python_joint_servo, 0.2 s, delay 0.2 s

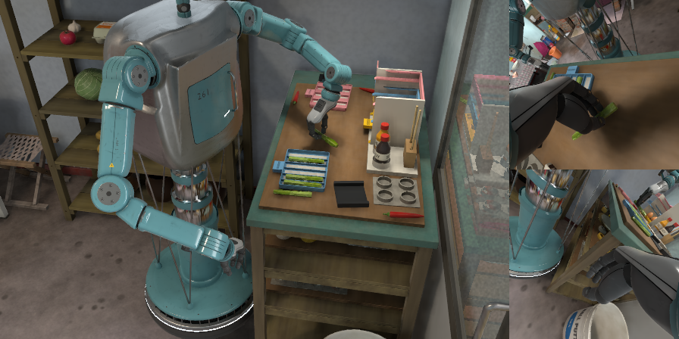R joints 18 39 -37 80 81 -65 -89, 351 -237 708, 0 0 -100, -10 100 0, 19, tips 15 30 124, 24 64 125, 6 64 126. L joints 12 64 -25 111 82 -80 -81, 317 343 846, 7 23 -97, 29 93 24, 10, tips 15 -32 124, 24 -56 125, 7 -57 124. Torso joints 348. Base. Camera 1020 -1059 1836, -46 66 -59, 83 56 -3
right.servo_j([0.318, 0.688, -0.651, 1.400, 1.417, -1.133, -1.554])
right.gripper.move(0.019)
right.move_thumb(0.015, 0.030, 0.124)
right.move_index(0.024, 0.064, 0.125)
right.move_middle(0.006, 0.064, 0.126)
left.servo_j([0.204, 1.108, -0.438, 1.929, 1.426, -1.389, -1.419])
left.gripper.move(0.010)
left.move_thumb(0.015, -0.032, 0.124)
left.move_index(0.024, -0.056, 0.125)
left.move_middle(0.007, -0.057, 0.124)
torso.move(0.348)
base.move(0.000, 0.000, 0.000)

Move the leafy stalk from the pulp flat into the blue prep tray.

right.servo_j([0.318, 0.688, -0.651, 1.401, 1.417, -1.133, -1.554])
left.servo_j([-0.028, 1.096, -0.258, 2.024, 1.548, -1.139, -1.142])
left.gripper.move(0.000)
left.move_thumb(0.017, -0.040, 0.122)
left.move_index(0.023, -0.051, 0.123)
left.move_middle(0.006, -0.054, 0.124)
